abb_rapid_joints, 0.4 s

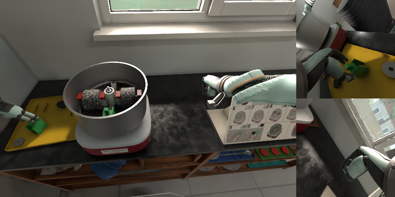R joints 84 90 -81 134 59 -70 92, 491 -266 198, 23 -13 -96, 96 16 21, 0, tips 18 36 68, 15 37 103, 5 36 63. L joints 49 74 -43 58 156 -107 -81, 485 470 86, 13 -3 -99, 19 98 0, 43, tips 13 -11 104, 18 -67 105, 3 -67 105. Torso joints 223. Base. Camera 156 -6 563, 66 -7 -75, -8 -100 1
T_ROB_R: MoveAbsJ [84.4,90.0,-81.3,134.3,58.6,-70.2,92.4], vmax, fine, tool0;
T_ROB_R: g_MoveTo 0.0;
T_ROB_R: Set_thumb [17.9,36.4,67.6];
T_ROB_R: Set_index [15.4,36.7,103.4];
T_ROB_R: Set_middle [4.9,36.2,62.7];
T_ROB_L: MoveAbsJ [48.5,74.2,-42.8,58.2,156.2,-106.9,-80.9], vmax, fine, tool0;
T_ROB_L: g_MoveTo 43.2;
T_ROB_L: Set_thumb [12.5,-11.3,104.5];
T_ROB_L: Set_index [17.6,-67.1,105.4];
T_ROB_L: Set_middle [2.9,-67.0,104.9];
Set_torso [222.5];
Set_base [0.0,0.0,0.0];

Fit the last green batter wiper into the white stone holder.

T_ROB_R: MoveAbsJ [84.5,90.1,-81.2,134.4,58.8,-70.2,92.3], vmax, fine, tool0;
T_ROB_R: Set_thumb [18.0,37.0,67.3];
T_ROB_R: Set_index [15.0,38.7,103.7];
T_ROB_R: Set_middle [4.9,36.2,62.6];
T_ROB_L: MoveAbsJ [48.0,73.9,-41.6,58.5,155.3,-107.0,-80.4], vmax, fine, tool0;
T_ROB_L: g_MoveTo 43.5;
T_ROB_L: Set_thumb [12.7,-10.7,104.5];
T_ROB_L: Set_index [17.6,-66.7,105.4];
T_ROB_L: Set_middle [2.9,-66.5,104.8];
Set_base [0.2,-0.1,0.0];
